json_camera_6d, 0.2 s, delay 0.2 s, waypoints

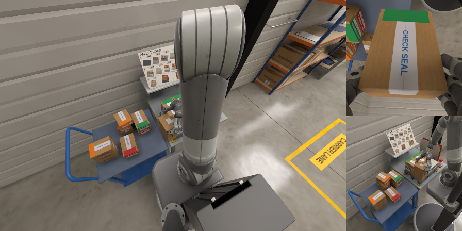R -33 51 728, -50 71 50, 52 71 -48, 109, tips 0 -68 176, 30 64 178, 0 64 178, -30 64 178. Base. Camera 1002, 0 -57 -82
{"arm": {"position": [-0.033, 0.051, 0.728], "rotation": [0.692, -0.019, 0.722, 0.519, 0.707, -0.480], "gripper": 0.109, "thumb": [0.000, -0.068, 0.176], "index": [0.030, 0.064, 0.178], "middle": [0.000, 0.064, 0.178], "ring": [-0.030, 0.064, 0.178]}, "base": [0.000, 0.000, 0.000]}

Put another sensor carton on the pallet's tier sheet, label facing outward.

{"arm": {"position": [-0.016, 0.042, 0.729], "rotation": [0.361, -0.346, 0.866, 0.905, 0.353, -0.236], "gripper": 0.094, "thumb": [0.000, -0.045, 0.177], "index": [0.030, 0.050, 0.178], "middle": [0.000, 0.050, 0.178], "ring": [-0.030, 0.048, 0.178]}, "base": [0.000, 0.000, 0.001]}
